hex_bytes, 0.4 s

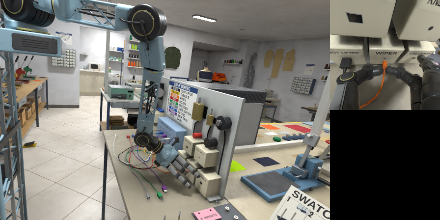R 151 500 831, 76 64 12, 28 -14 -95, 4, tips 0 -16 159, 30 94 177, 0 11 162, -30 94 177. Base. Camera 565, 3 24 97, 99 -11 0

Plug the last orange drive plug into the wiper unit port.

8237F982C7F07F5801FFF8008197E68008008008007CC7DA80080E7FF800800800
